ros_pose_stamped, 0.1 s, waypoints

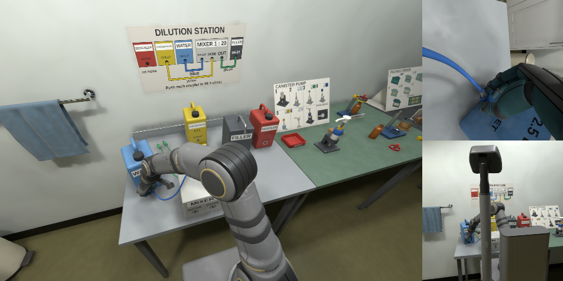R 467 268 49, 51 -20 -84, -26 89 -38, 12, tips 13 27 104, 21 52 106, 5 53 105. Base. Camera 20 136 658, 73 -21 -65, -27 -96 0
pose: {position: {x: 0.4666, y: 0.2676, z: 0.0488}, orientation: {x: -0.177, y: 0.941, z: -0.154, w: 0.242}}
gripper: {position: 0.0124}
thumb: {thumb_x: 0.0127, thumb_y: 0.0273, thumb_z: 0.1043}
index: {index_x: 0.0206, index_y: 0.0515, index_z: 0.1056}
middle: {middle_x: 0.0052, middle_y: 0.0530, middle_z: 0.1049}
base: {forward: 0.0000, left: 0.0000, turn_left: 0.000}

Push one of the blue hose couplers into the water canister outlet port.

pose: {position: {x: 0.4688, y: 0.2686, z: 0.0480}, orientation: {x: -0.180, y: 0.924, z: -0.227, w: 0.249}}
gripper: {position: 0.0002}
thumb: {thumb_x: 0.0137, thumb_y: 0.0408, thumb_z: 0.1000}
index: {index_x: 0.0185, index_y: 0.0425, index_z: 0.1029}
middle: {middle_x: 0.0046, middle_y: 0.0454, middle_z: 0.1015}
base: {forward: -0.0004, left: -0.0010, turn_left: 0.000}
